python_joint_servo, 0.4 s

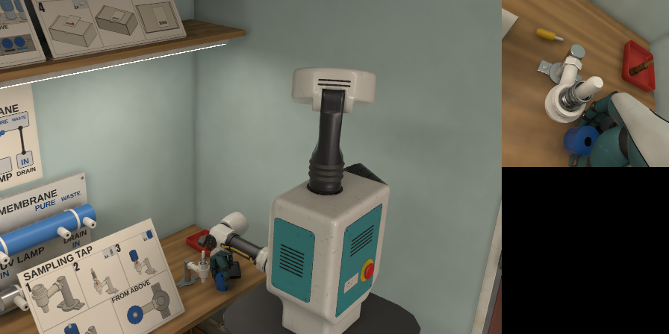R joints 24 6 66 -1 -70 19, 519 -298 809, -26 9 -96, 90 -33 -28, 37, tips 15 19 125, 24 71 126, 6 71 126, -10 40 66, -21 39 60. Torso joints 446. Base. Camera -536 869 1902, 58 -71 -40, -77 -64 3
arm.servo_j([0.414, 0.105, 1.156, -0.025, -1.226, 0.330])
arm.gripper.move(0.037)
arm.move_thumb(0.015, 0.019, 0.125)
arm.move_index(0.024, 0.071, 0.126)
arm.move_middle(0.006, 0.071, 0.126)
arm.move_ring(-0.010, 0.040, 0.066)
arm.move_little(-0.021, 0.039, 0.060)
torso.move(0.446)
base.move(0.000, 0.000, 0.000)

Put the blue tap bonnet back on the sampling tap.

arm.servo_j([0.412, 0.107, 1.186, -0.022, -1.254, 0.329])
arm.gripper.move(0.020)
arm.move_thumb(0.017, 0.039, 0.120)
arm.move_index(0.023, 0.063, 0.123)
arm.move_middle(0.006, 0.064, 0.122)
arm.move_ring(-0.010, 0.040, 0.063)
arm.move_little(-0.021, 0.039, 0.057)
